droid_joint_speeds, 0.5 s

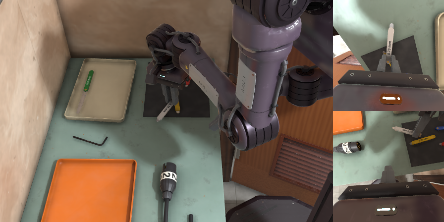R joints -13 4 -69 97 26 -50 -15, 232 190 65, 33 47 -82, 82 -57 0, 0. L joints -6 0 -2 97 27 -98 97, 391 235 46, -10 -6 -99, 84 53 -12, 13. Torso joints 849. Base. Camera -348 613 895, 61 -30 -73, -46 -89 -3

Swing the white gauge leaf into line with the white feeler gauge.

[0.02, -0.07, 0.04, -0.12, -0.07, 0.05, 0.03, 1.00, -0.16, -0.13, -0.06, 0.16, 0.85, 0.17, 0.97, 0.91, 0.000, 0.000, 0.000, 0.000]
